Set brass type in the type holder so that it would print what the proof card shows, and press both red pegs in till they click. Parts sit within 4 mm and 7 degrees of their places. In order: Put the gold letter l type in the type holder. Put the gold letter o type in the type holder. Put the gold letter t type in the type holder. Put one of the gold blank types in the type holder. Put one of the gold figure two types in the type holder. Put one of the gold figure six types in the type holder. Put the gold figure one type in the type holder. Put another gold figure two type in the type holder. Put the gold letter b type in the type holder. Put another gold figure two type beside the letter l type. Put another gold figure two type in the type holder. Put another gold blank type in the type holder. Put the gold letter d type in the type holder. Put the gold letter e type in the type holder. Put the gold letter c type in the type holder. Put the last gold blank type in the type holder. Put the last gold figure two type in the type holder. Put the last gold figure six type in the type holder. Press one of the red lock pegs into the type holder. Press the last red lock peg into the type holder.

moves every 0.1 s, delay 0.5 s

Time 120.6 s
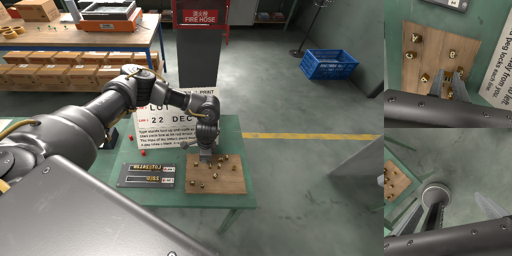C550 R617587280500600500588500453110e629486226 L511667346500600500501500600018e457573357 E528550

L434504482e432500479
L439504483e436500475
L445505485e442499473
L459506489e459497479
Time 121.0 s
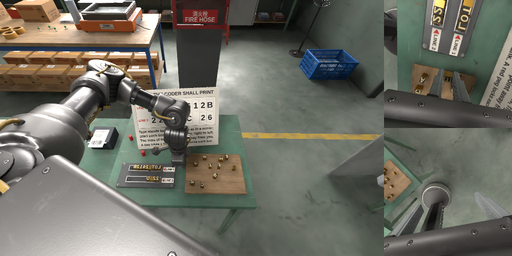C550 R617587280500600500588500453110e629486226 L484667339500600500501500600018e433571357 E528550

L475506494
L489504498
hold
L500500500
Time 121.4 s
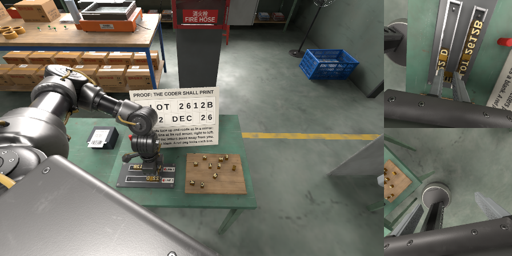C550 R617587280500600500588500453110e629486226 L459669332500600500502500600018e407571350 E528550

hold
hold
L499506499
L499511499
